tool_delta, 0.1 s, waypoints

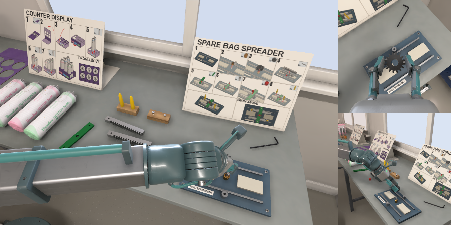R 175 515 269, 49 77 42, 65 0 -76, 53. Base. Camera 617, 1 75 66, 100 -2 0

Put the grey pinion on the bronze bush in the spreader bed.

R488529519498500503489 B500500500
